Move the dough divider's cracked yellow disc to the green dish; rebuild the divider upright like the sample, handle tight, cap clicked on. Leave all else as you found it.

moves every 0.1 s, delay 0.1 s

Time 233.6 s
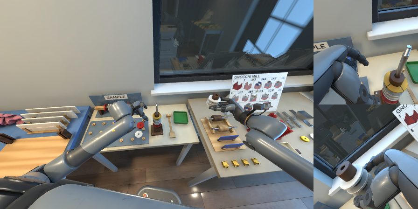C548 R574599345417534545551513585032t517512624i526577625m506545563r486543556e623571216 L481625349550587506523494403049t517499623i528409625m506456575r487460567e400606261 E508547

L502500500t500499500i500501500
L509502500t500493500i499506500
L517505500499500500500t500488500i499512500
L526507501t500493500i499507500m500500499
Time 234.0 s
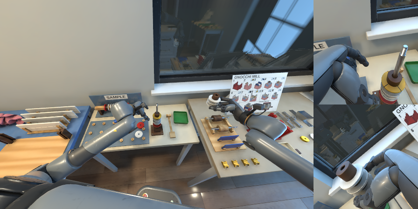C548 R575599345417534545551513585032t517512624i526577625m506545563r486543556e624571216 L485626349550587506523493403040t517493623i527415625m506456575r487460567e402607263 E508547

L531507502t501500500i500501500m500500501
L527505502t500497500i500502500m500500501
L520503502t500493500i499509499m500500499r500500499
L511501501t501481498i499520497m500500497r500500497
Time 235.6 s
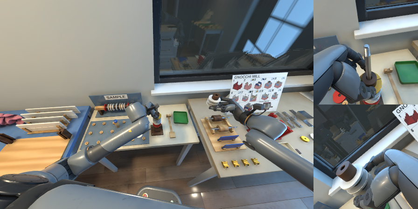C548 R574599345417534545551513585032t517512624i526577625m506545563r486543556e623571216 L497629350550587505523493403017t517477624i526431625m506456575r487460567e411611268 E508547

Lt500499500i500502500
Lt500496499i499505499r500500499
Lt501490498i499510497m500500497r500500497
Lt501486497i499514496
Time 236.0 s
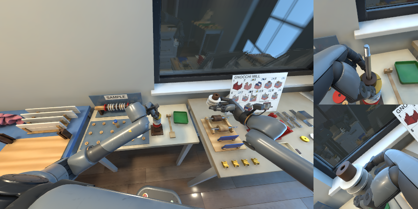C548 R574599345417534545551513585032t517512624i526577625m506545563r486543556e623571216 L497629350550587505523493403015t516476623i525433625m506456574r487460566e411611268 E508547

Lm500500497r500500497
Lt502485497i499514496m500500497r500500497
Lm500500497r500500497
Lm500500497r500500497
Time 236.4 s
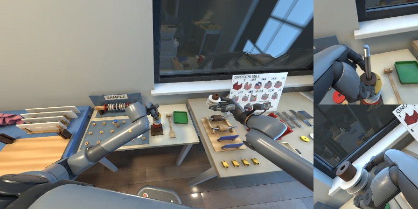C548 R574599345417534545551513585032t517512624i526577625m506545563r486543556e623571216 L497629350550587505523493403014t515475623i525434625m506456570r487460562e411611268 E508547

Lt504486497m500500497r500500497
hold
Lm500500497r500499498
L500498500
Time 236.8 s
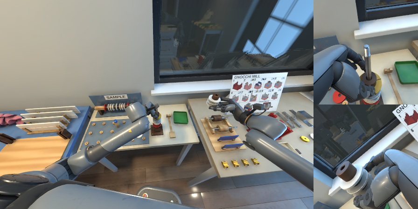C548 R574599345417534545551513585032t517512624i526577625m506545563r486543556e623571216 L497629350550587505523493403014t516475624i525433625m506456566r487459559e411611268 E508547

L500490500
L500479500m500499498r500499499
L500468500
L500460500e502493518
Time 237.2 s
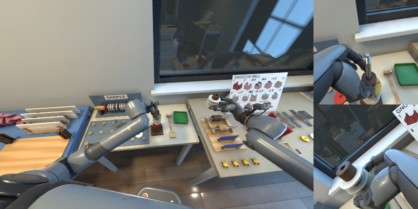C548 R574599345417534545551513585032t517512624i526577625m506545563r486543556e623571216 L497623350550587505523493403014t516475624i525434625m506455564r487458558e411610270 E508547

L500457500e503491521
L499458499e505491521
L494457498e504491519
L486461497
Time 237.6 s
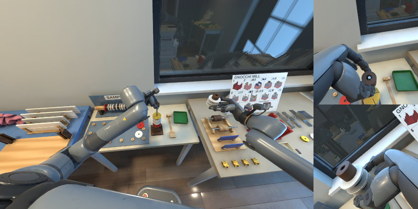C548 R574599345417534545551513585032t517512624i526577625m506545563r486543556e623571216 L496602350550587506523493403014t516475624i525433625m506455563r487458557e413606280 E508547

L466477493
L449491489
L452498489
L465500492
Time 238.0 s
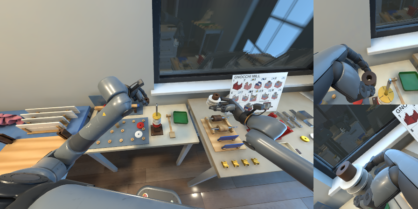C548 R575599345417534545551513585032t517512624i526577625m506545563r486543556e624571216 L479595346550587506523493403014t516475624i525434625m506455563r487458557e404605271 E508547

L474500495e501511476
L476500496e538533476
L473501495e572544477
L468502493e588538483
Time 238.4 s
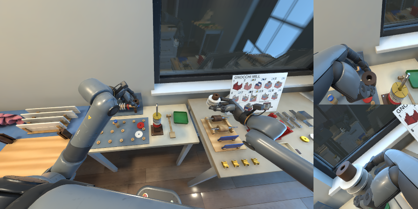C548 R574599345417534545551513585032t517512624i526577625m506545563r486543556e623571216 L467595344550586506523493403014t516475624i525433625m506455563r487458557e418617260 E508547

L465503492e586522491
L465505491e571508498
L460516491e540503491
L455529490e494504473
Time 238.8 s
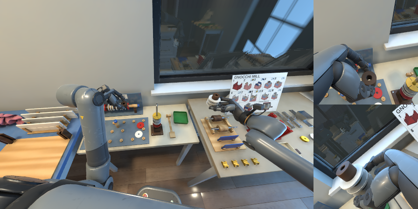C548 R574599345417534545551513585032t517512624i526577625m506545563r486543556e623571216 L450599340550586506523493403014t516475624i525434625m506455563r487458557e446622256 E508547

L458543491e463504452
L467552493501500500500e455498441
L474558494e456491439
L478560495e463486448
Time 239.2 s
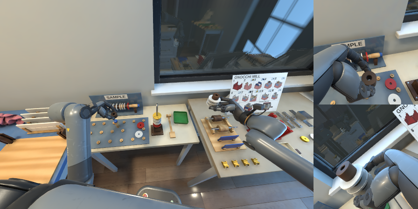C548 R575599345417534545551513585032t517512624i526577625m506545563r486543556e624571216 L437617337550587506523493403014t516475624i525434625m506455563r487458557e435623240 E508547

L479561496e483488463
L479561496e488489473
L480561496e489491480
L481560496
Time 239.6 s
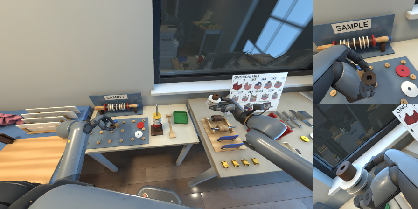C548 R574599345417534545551513585032t517512624i526577625m506545563r486543556e623571216 L426646335550587505523493403014t516475624i525434625m506455563r487458557e422617221 E508547

L487555497
L494550499
L499540500
L500529500
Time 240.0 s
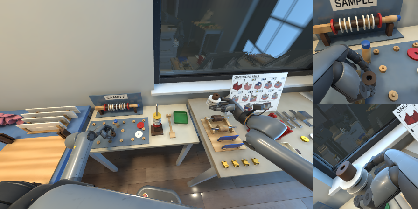C548 R574599345417534545551513585032t517512624i526577625m506545563r486543556e623571216 L422668334550586506523493403014t516475624i525434625m506455563r487458557e423617221 E508547

L501516500
hold
L500500500
hold
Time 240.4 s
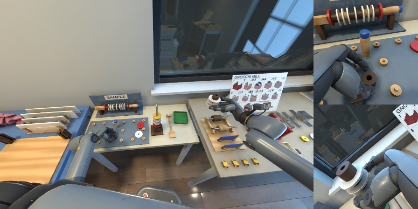C548 R575599345417534545551513585032t517512624i526577625m506545563r486543556e624571216 L422672334550586506523494403014t516475624i525434625m506455563r487458557e424617221 E508547

hold
L500500500
L500501500
L500503500t504485496r500499499
L500504500
L500505500
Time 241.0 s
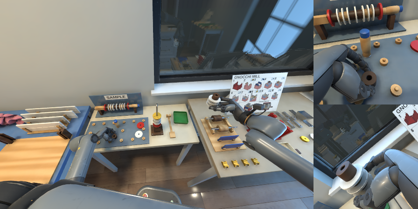C548 R574599345417534545551513585032t517512624i526577625m506545563r486543556e623571216 L422672334550586506523494403014t516475624i525433625m506455563r486458557e424617221 E508547

L500500500
hold
hold
hold
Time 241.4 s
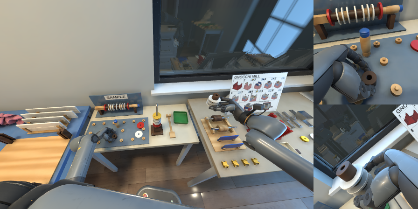C548 R574599345417534545551513585032t517512624i526577625m506545563r486543556e623571216 L422673334550586506523494403014t517475623i525433625m506455563r486457556e424617222 E508547

hold
hold
Lt503486497
Lt501493499i499507499
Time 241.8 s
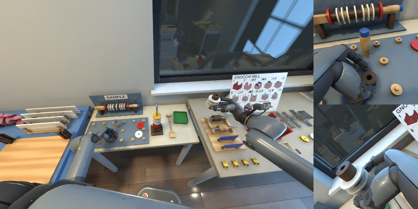C548 R574599345417534545551513585032t517512624i526577625m506545563r486543556e623571216 L422673334550586506523494403014t517475623i525433625m506455563r486457556e424617222 E508547

Lt500501500i500499500
hold
Lt500501500i500499500
Lt500502500i500498500
Lt500503500i500497500
Lt500509500i501491500m500501505r500502504
Lt500513500i501487500m500502507r500501505
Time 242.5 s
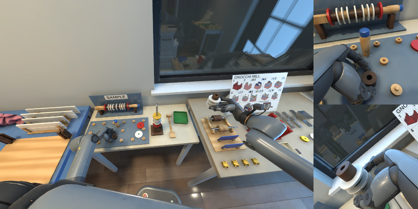C548 R574599345417534545551513585032t517512624i526577625m506545563r486543556e623571216 L422673334550586506523494403020t517479624i526429625m506455564r486457556e424617222 E508547

Lt500517500i502484500m500502507r500501505
Lt500514500i501487500m500500506r500501506
Lm500499504
Lm500499503r500501504
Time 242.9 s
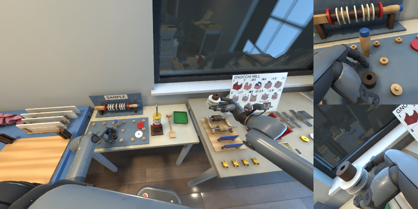C548 R574599345417534545551513585032t517512624i526577625m506545563r486543556e623571216 L422673334550586506523494403046t517497624i527411625m506457572r487459564e424617222 E508547

hold
hold
L500495500
L500488500
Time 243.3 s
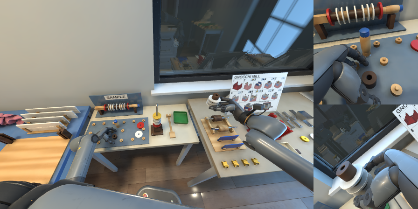C548 R574599345417534545551513585032t517512624i526577625m506545563r486543556e623571216 L422673334550586506523494403049t517499624i528410625m506456574r487460566e424617222 E508547

L500479500
L500471500
L510466502
L525465506
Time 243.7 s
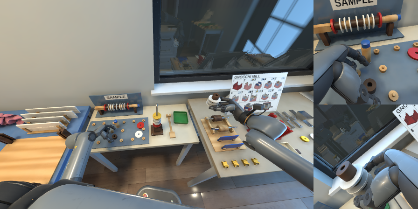C548 R575599345417534545551513585032t517512624i526577625m506545563r486543556e624571216 L424661334550587506523494403049t517499624i528410625m506456574r487460566e423617220 E508547

L539467510e508504505
L549470513e504504509
L554472513e506506514
L555472514500500500500e501505518
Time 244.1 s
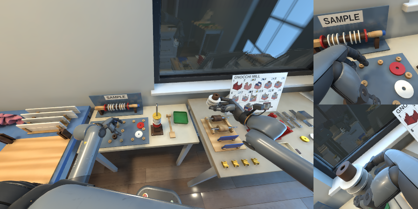C548 R574599345417534545551513585032t517512624i526577625m506545563r486543556e623571216 L443647339550587506523494403049t517499624i528410625m506456574r487460566e426619224 E508547

L555472514e504506523
L554473513e510507527
L554473513e505506532
L553474513e507504535
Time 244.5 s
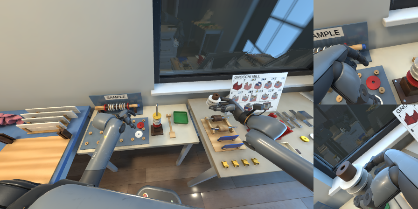C548 R574599345417534545551513585032t517512624i526577625m506545563r486543556e623571216 L467635345550587506523494403049t517499624i528410625m506456574r487460566e428621236 E508547

L542479511e513504530
L530485508e508502523
L517491504e500500514
Le498499506
